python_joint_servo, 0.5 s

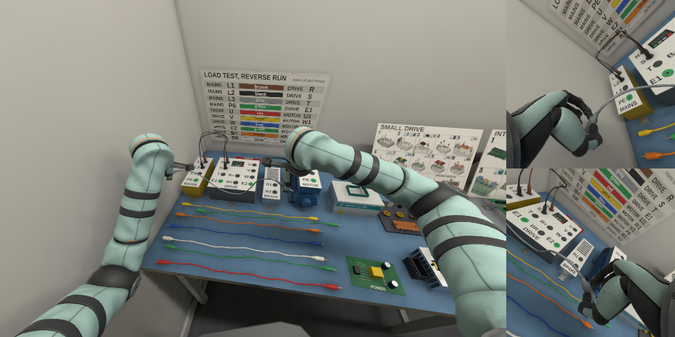R joints 65 52 -45 118 106 -132 137, 467 -155 215, -17 14 -97, 91 -35 -21, 2, tips 15 28 90, 15 49 91, 6 38 53. L joints 46 12 -5 103 39 -131 67, 575 211 208, 7 17 -98, -97 -20 -11, 2, tips 14 -29 90, 17 -49 92, 5 -38 53. Torso joints 267. Base. Head -7 36. Camera 134 -11 602, 74 -10 -66, -12 -99 1
right.servo_j([1.128, 0.903, -0.777, 2.062, 1.845, -2.310, 2.399])
right.gripper.move(0.002)
right.move_thumb(0.015, 0.028, 0.090)
right.move_index(0.015, 0.049, 0.091)
right.move_middle(0.006, 0.038, 0.053)
left.servo_j([0.809, 0.210, -0.091, 1.792, 0.687, -2.283, 1.165])
left.gripper.move(0.002)
left.move_thumb(0.014, -0.029, 0.090)
left.move_index(0.017, -0.049, 0.092)
left.move_middle(0.005, -0.038, 0.053)
torso.move(0.267)
base.move(0.000, 0.000, 0.000)
head.move(-0.121, 0.620)

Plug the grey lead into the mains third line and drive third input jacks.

right.servo_j([1.199, 0.589, -0.583, 1.630, 1.652, -2.039, 2.301])
right.gripper.move(0.000)
right.move_thumb(0.017, 0.045, 0.080)
right.move_index(0.019, 0.033, 0.080)
left.servo_j([1.104, 0.215, 0.032, 1.406, 0.784, -2.280, 1.538])
left.gripper.move(0.000)
left.move_thumb(0.018, -0.046, 0.080)
left.move_index(0.019, -0.031, 0.080)
left.move_middle(0.005, -0.037, 0.053)
